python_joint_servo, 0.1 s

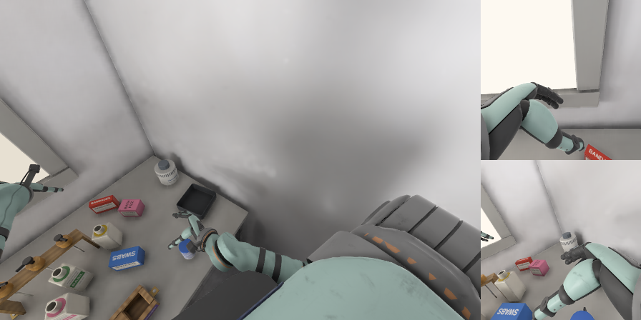R joints -6 13 -41 109 140 37 -77, 381 1 974, 42 80 -43, 88 -47 -1, 81, tips 13 -10 103, 18 89 104, 3 90 105. L joints 47 27 -19 56 31 -60 96, 698 295 1042, 43 -38 -82, -66 -75 1, 64, tips 13 -1 104, 18 -77 105, 4 -77 105. Torso joints 414. Base. Camera 68 -41 1547, 58 -38 -73, -54 -84 1
right.servo_j([-0.109, 0.222, -0.722, 1.908, 2.447, 0.647, -1.345])
right.gripper.move(0.081)
right.move_thumb(0.013, -0.010, 0.103)
right.move_index(0.018, 0.089, 0.104)
right.move_middle(0.003, 0.090, 0.105)
left.servo_j([0.815, 0.477, -0.325, 0.974, 0.545, -1.039, 1.669])
left.gripper.move(0.064)
left.move_thumb(0.013, -0.001, 0.104)
left.move_index(0.018, -0.077, 0.105)
left.move_middle(0.004, -0.077, 0.105)
torso.move(0.414)
base.move(0.000, 0.000, 0.000)

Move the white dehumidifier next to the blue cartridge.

right.servo_j([-0.112, 0.223, -0.723, 1.910, 2.445, 0.646, -1.345])
left.servo_j([0.813, 0.478, -0.325, 0.980, 0.544, -1.043, 1.672])
left.gripper.move(0.063)
left.move_index(0.018, -0.078, 0.105)
base.move(-0.005, -0.001, -0.092)
